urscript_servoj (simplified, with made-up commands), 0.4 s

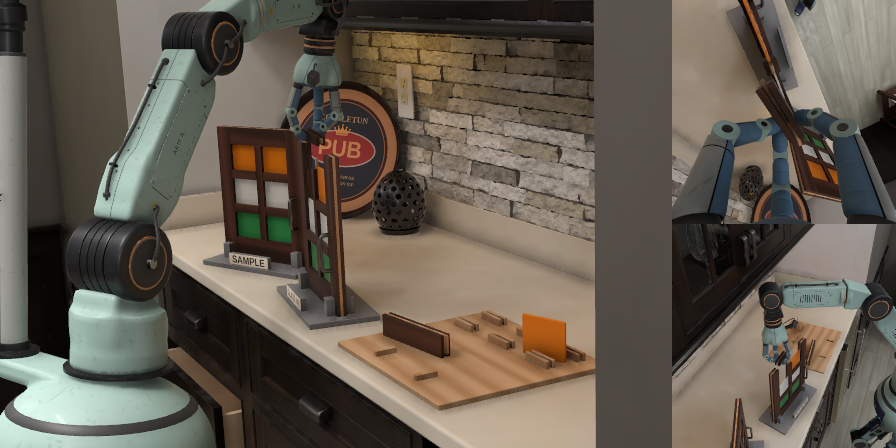R joints -6 23 57 7 95 -89, 528 88 323, -5 12 -99, -10 99 13, 12, tips 0 -12 142, 21 9 147, -7 -1 140. Torso joints 283. Base. Camera -1045 -1320 615, 74 64 -22, 65 -76 -5
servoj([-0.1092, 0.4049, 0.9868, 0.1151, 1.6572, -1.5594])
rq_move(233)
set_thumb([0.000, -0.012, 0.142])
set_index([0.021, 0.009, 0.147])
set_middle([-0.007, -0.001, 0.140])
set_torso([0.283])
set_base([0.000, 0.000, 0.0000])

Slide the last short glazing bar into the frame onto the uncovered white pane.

servoj([-0.0120, 0.2680, 1.2439, 0.3358, 1.4132, -1.6490])
rq_move(255)
set_thumb([0.000, -0.006, 0.139])
set_index([0.000, -0.007, 0.134])
set_middle([0.003, 0.002, 0.136])
set_base([0.000, 0.000, 0.0002])
